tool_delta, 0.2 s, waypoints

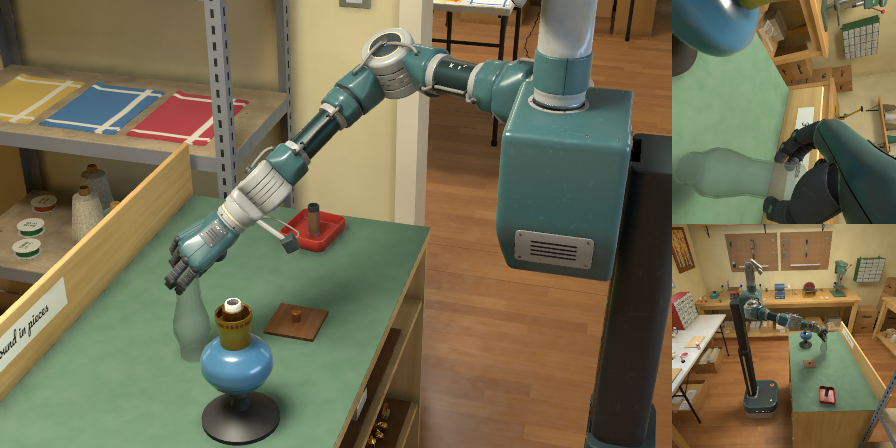R -270 917 1449, -47 81 34, -58 1 -81, 37, tips 15 20 124, 24 72 125, 6 71 125, -10 40 63, -21 39 57. Base. Camera 1084, 0 49 87, 100 1 0

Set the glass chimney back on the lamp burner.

R497501494500500500485t501510498i499494499m500494498r500500498l501500498 B500500500
